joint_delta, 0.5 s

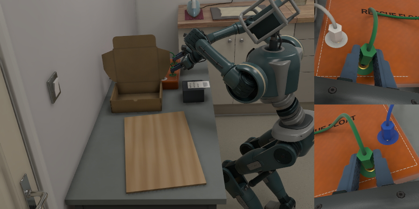R joints 106 31 -115 85 -118 26 53, 678 -85 891, 75 39 -54, 46 -89 -1, 22. L joints 123 0 -130 94 -113 75 122, 583 57 893, 77 36 -53, 42 -91 0, 22. Torso joints 230. Base. Camera -611 1536 1730, 59 -65 -49, -76 -64 -7

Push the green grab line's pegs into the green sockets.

R452483493470483500508478 L442511515486467512496478 B500500500
